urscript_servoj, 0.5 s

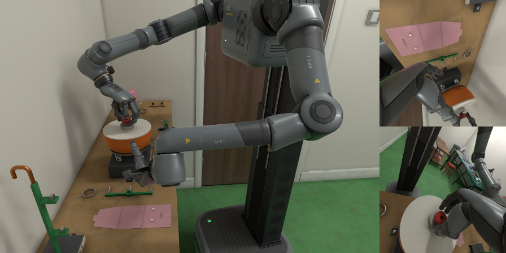R joints 65 26 -64 70 107 -87 -92, 528 1 211, 0 0 -100, -79 61 0, 41, tips 16 18 123, 26 75 125, 6 75 124, -13 40 67. L joints 1 43 -16 95 99 -59 105, 510 187 151, 31 -95 10, 2 11 99, 96, tips 17 13 122, 29 -106 123, 6 -107 124, -18 -107 121. Torso joints 802. Base. Camera 505 837 579, -22 -87 -44, -97 25 0
servoj([1.1325, 0.4595, -1.1187, 1.2176, 1.8619, -1.5145, -1.6116]) # right
rq_move(147) # right
set_thumb([0.016, 0.018, 0.123]) # right
set_index([0.026, 0.075, 0.125]) # right
set_middle([0.006, 0.075, 0.124]) # right
set_ring([-0.013, 0.040, 0.067]) # right
servoj([0.0176, 0.7566, -0.2869, 1.6599, 1.7285, -1.0384, 1.8404]) # left
rq_move(0) # left
set_thumb([0.017, 0.013, 0.122]) # left
set_index([0.029, -0.106, 0.123]) # left
set_middle([0.006, -0.107, 0.124]) # left
set_ring([-0.018, -0.107, 0.121]) # left
set_torso([0.802])
set_base([0.000, 0.000, 0.0000])

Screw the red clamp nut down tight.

servoj([1.1250, 0.4697, -1.1161, 1.2343, 1.8590, -1.5007, -1.5878]) # right
rq_move(179) # right
set_thumb([0.016, 0.021, 0.123]) # right
set_index([0.026, 0.066, 0.125]) # right
set_middle([0.006, 0.068, 0.124]) # right
set_ring([-0.013, 0.041, 0.066]) # right
set_thumb([0.018, 0.014, 0.121]) # left
set_index([0.029, -0.106, 0.124]) # left
set_base([0.000, 0.000, 0.0003])
